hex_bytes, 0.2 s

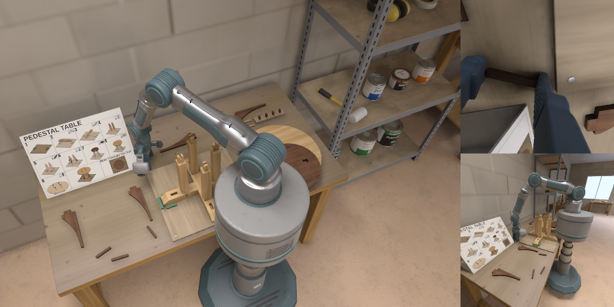R -354 1495 1082, 0 100 -9, 3 -9 -100, 67. Base. Camera 2247, 2 79 62, 100 -2 0

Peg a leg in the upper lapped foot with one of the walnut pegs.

80C8097237EF7FB7C6531800800800
